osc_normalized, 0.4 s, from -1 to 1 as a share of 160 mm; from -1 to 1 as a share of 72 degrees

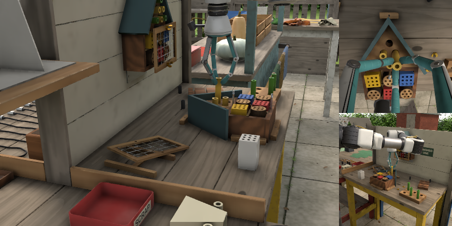R 475 -337 996, -3 -4 -100, -83 -56 5, 13, tips 0 -10 199, 12 8 199, -12 7 199. Base. Camera 738 821 1310, -9 -94 -34, -99 10 -2

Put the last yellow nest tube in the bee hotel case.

[0.001, -0.004, -0.067, 0.000, 0.000, 0.000, 1.00, 0.000, 0.000, 0.006, 0.000, 0.000, 0.000, 0.006, 0.011, 0.001, 0.000, 0.000, 0.000]
